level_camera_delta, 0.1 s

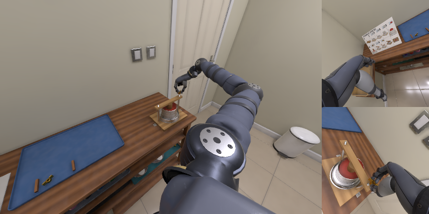R 136 395 672, 1 100 0, -93 1 38, 9, tips 15 33 124, 24 58 125, 6 57 125, -10 43 56, -22 42 51. L -463 205 -343, 0 100 0, 85 0 -52, 96, tips 15 12 123, 21 -106 124, 4 -106 125, -13 -107 122, -28 -104 102. Base. Head -59 39. Camera 1440, 0 63 78, 100 0 0

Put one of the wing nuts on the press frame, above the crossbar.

R500503496500500500491t500513496i499493498m500494498r500500500l501500500 L500500500 B500500500
